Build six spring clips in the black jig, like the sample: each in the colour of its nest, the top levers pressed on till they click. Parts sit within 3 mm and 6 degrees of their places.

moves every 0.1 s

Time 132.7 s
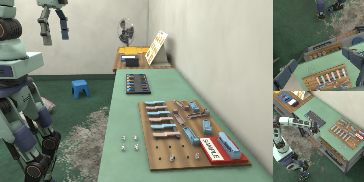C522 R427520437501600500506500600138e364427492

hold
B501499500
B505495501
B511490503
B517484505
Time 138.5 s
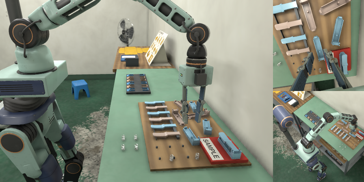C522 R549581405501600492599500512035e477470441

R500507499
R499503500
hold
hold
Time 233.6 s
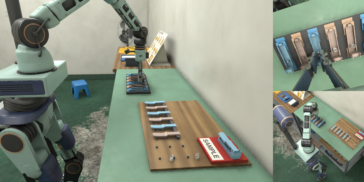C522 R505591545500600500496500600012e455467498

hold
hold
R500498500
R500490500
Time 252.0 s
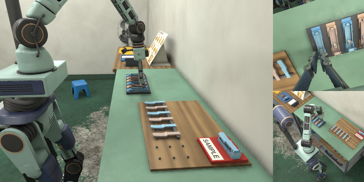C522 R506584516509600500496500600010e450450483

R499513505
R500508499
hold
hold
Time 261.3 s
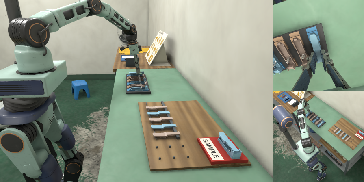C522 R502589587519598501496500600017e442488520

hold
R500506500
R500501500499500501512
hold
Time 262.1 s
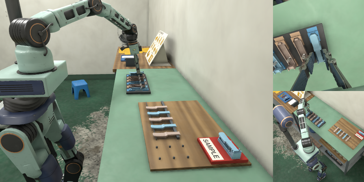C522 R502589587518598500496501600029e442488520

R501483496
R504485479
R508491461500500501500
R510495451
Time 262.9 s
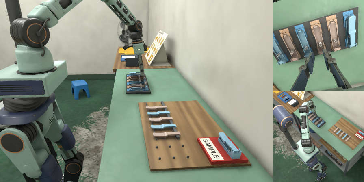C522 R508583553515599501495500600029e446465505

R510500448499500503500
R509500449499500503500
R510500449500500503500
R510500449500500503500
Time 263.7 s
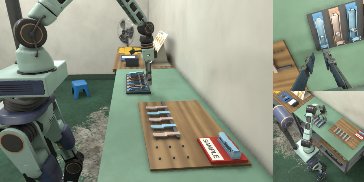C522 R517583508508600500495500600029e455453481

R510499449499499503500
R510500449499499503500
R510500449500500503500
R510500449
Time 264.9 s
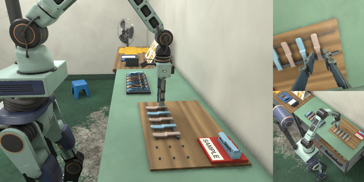C522 R527590458500600500494500600029e467456452

hold
hold
hold
R500504500
R501508500
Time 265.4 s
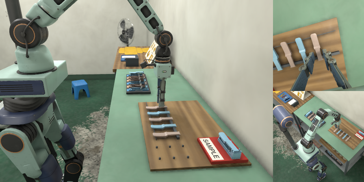C522 R528590458500600500494500600029e468456452

R501511500
R500510500
R500507500
hold
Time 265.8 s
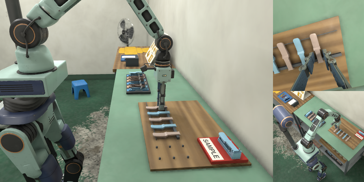C522 R528594458500600500494500600029e470459453

R500501500
R500500500500499500471
hold
hold
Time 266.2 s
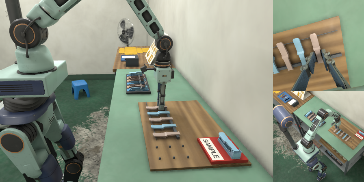C522 R528594458500600500493500600018e470459453

hold
hold
hold
hold
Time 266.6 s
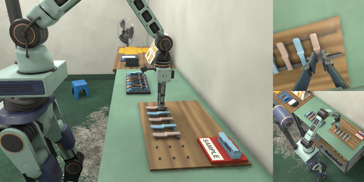C522 R528594458500600500493500600017e470459453

hold
R500490501
R499479504
R496474520
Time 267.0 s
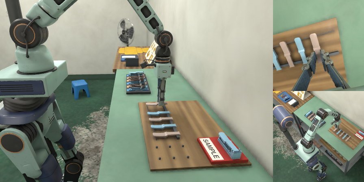C522 R528588459501600500493500600017e468456453

R492477538
R490486549499501500500
R489494553
R489499554
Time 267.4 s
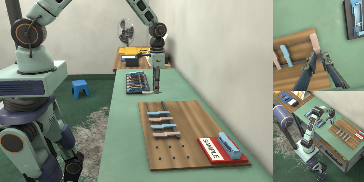C522 R523583481501600499494501600017e462452463

R489499555
R489500556
R489501555
R489500554501501500500
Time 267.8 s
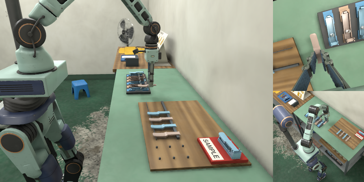C522 R518583505500600499494501600017e459454476

R489500554
R489500554
R489500555
R488500555
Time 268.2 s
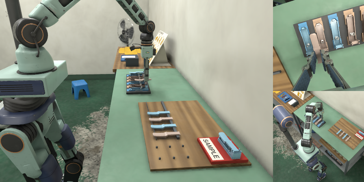C522 R513583529500600500495501600017e456459487

R489501555
R489501555500501500500
R489500555
R489500555
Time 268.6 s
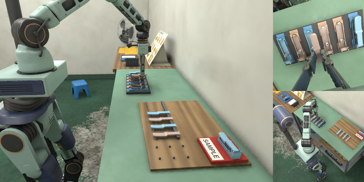C522 R508583553500600499495501600017e454467500

R489501554
R490503548
R492504539
R495508524
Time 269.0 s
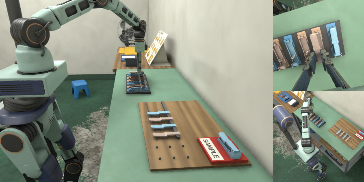C522 R504584571500600499495501600017e451480510

R498511509
R500508502
R501503500501501500500
hold
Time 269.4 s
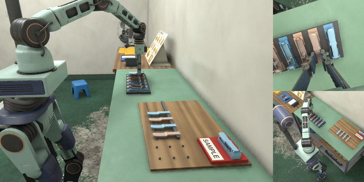C522 R503587573500600500496500600017e452483511

hold
R500501500500499500500
R500503500
R501505500
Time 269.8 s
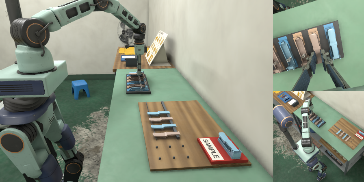C522 R503588573500600500495500600017e452483511

R501506500
R500507500
R499508500
R499508500
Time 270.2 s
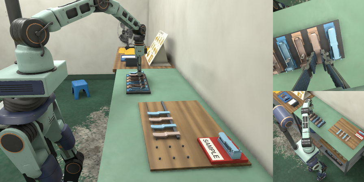C522 R504590573501600500496500600017e452484512

R499511500
hold
hold
hold
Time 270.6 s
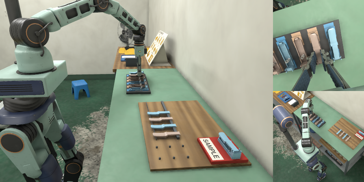C522 R504590573501600500496500600017e452485512

R500505500
R500501500500499501512
R500500500
R500500500500500500500
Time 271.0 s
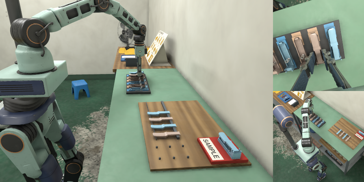C522 R504590573500600500495500600029e452484512

hold
R500498500
R500491499
R501483495
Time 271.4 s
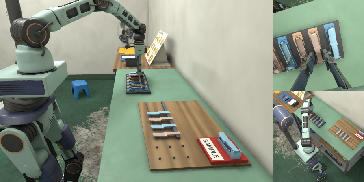C522 R504587573500600500495500600029e452483511

R504483479
R507489461
R509495450
R509498448
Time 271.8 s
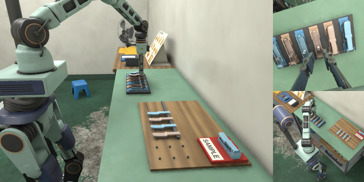C522 R507583556500600500495500600029e453471503

R509500449
R509500449
R509500448
R509500447
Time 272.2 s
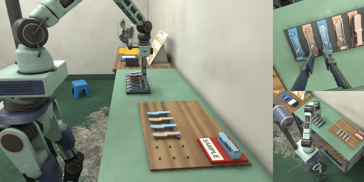C522 R511583533501600500495500600029e455461492

R509500448
R509500449
R509500448499499500500
R509500448
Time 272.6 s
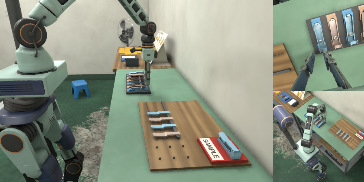C522 R514584513501600500495500600029e457455481

R509499449
R509500448500500501500
R509500448
R509500449
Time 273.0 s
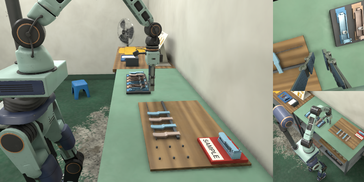C522 R519584488500600501494499600029e460452469

R509500449
R509500448499499500500
R510500448
R509500449
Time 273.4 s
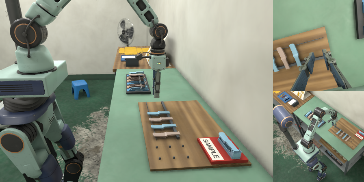C522 R523583465500600500493500600029e462451457

R509500448
R509500448
R509500449
R509501450
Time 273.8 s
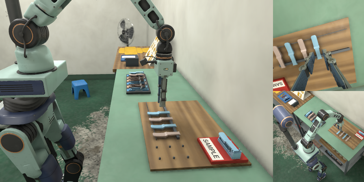C522 R527583442500600500493500600029e464452445

R508506458
R506511468
R503514482
R500513494
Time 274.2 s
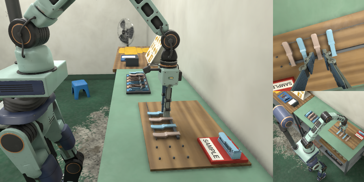C522 R530588431500600500493500600029e468456438

R500507500
hold
R500501500
hold
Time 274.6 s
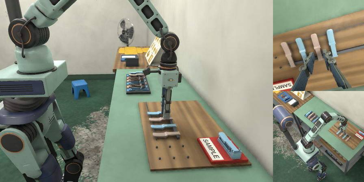C522 R530590431500600500493500600029e468457438

hold
hold
R501504500
R501508500
R501510500
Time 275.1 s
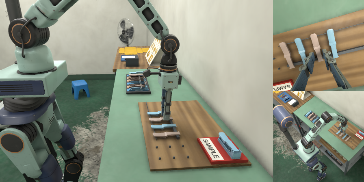C522 R530592431500600500493500600029e469458438

R501509500
R500506500
R500503500
hold
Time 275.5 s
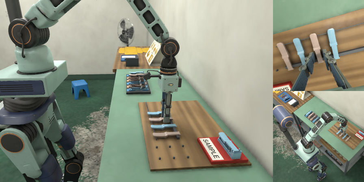C522 R530594431500600500493500600029e471460437

R500500500500500500471
hold
hold
hold
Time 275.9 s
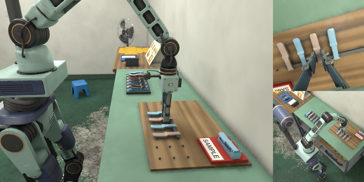C522 R530594431500600500493500600018e471460437

hold
hold
hold
hold
R500491500
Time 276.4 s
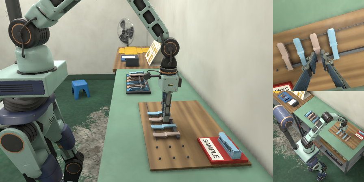C522 R530594431500600500493500600017e471460437

R499481503
R496476517
R494476533
R492484544500500500500
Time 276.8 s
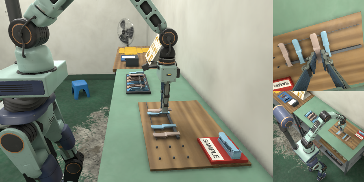C522 R529585438501600500493500600017e466454442

R490492549
R490498551
R490500550
R490500551
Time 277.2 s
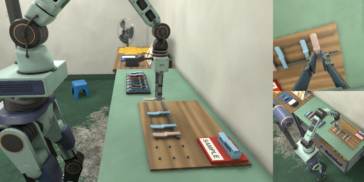C522 R525583457501600500493500600017e463451453

R490500551
R490500552
R490501552501501500500
R490500551
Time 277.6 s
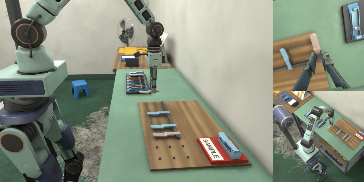C522 R520583482501600500494500600017e460451465

R490500551
R490500551
R490500551
R491500551500501500500
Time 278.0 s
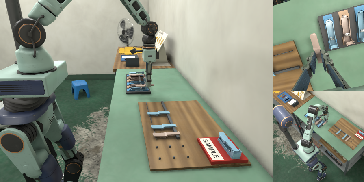C522 R515583505501600500494500600017e458453476

R490500551
R490500551
R490500551
R490501551
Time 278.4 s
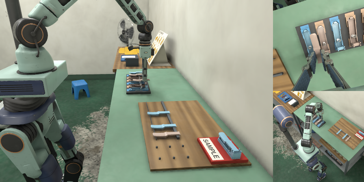C522 R510583527500600500495500600017e455458488

R490501551
R490500550
R491500549501501500500
R492502542
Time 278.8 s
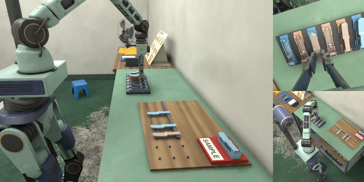C522 R506583549500600500496500600017e453465499

R493505535
R496509521
R499511508
R500507500
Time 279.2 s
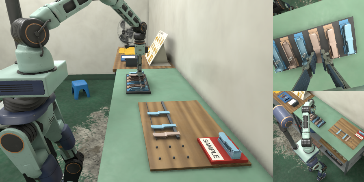C522 R504586559500600500496500600017e452471504

R500502499
R500500500
hold
R500501500
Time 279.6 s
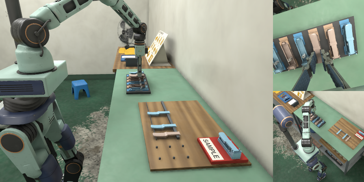C522 R504587559500600500496500600017e452471504

R500502500
R500504500499499500500
R500506500
R500506500
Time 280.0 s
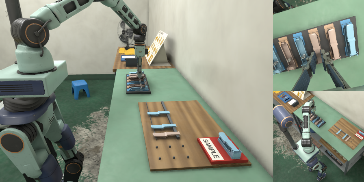C522 R504588559500600499495500600017e453473505

R501506500
R500508500
R500509500
R500511500500500501500
